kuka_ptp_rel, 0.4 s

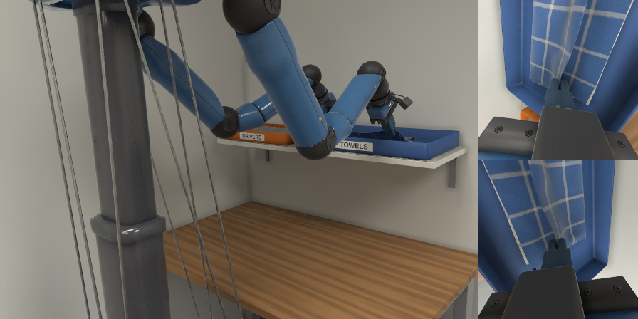R joints 0 29 95 0 -88 -90, 702 -213 413, 59 0 -81, 81 0 59, 3. L joints -24 36 83 -14 -86 -69, 701 -2 412, 58 0 -81, -81 0 -58, 2. Torso joints 844. Camera -565 -805 623, 69 69 -20, 70 -71 -5

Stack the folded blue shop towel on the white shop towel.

R: PTP_REL {A1 -0.08, A2 -0.62, A3 0.68, A4 -0.12, A5 -0.63, A6 0.03}
R: GRIP(5.7)
L: PTP_REL {A1 -0.27, A2 -0.56, A3 0.60, A4 -0.12, A5 -0.51, A6 0.08}
L: GRIP(0.0)
